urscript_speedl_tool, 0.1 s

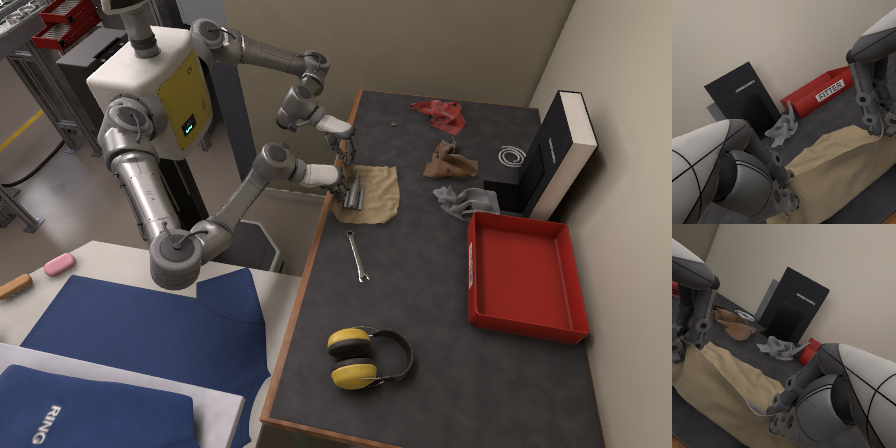R 1 825 771, 34 93 11, 94 -34 -6, 0, tips 18 45 135, 27 54 136, 7 52 136, -11 52 132. L 30 826 914, 28 93 -23, -89 35 30, 0, tips 17 -44 135, 26 -54 136, 7 -54 137, -11 -51 132. Base. Camera 1820, -1 78 62, 100 1 0

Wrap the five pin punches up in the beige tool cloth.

speedl(in_tool([0.002, 0.013, 0.005, 0.00, 0.00, 0.00]), a=5) # right
rq_move(255) # right
set_thumb([0.000, 0.000, 0.000]) # right
set_index([0.000, 0.000, 0.000]) # right
set_middle([0.000, 0.000, 0.000]) # right
set_ring([0.000, 0.000, 0.000]) # right
speedl(in_tool([0.004, -0.013, -0.006, -0.10, -0.01, -0.01]), a=5) # left
rq_move(255) # left
set_thumb([0.000, 0.000, 0.000]) # left
set_index([0.000, 0.000, 0.000]) # left
set_middle([0.000, 0.000, 0.000]) # left
set_ring([0.000, 0.000, 0.000]) # left
set_base([0.000, 0.000, 0.00])
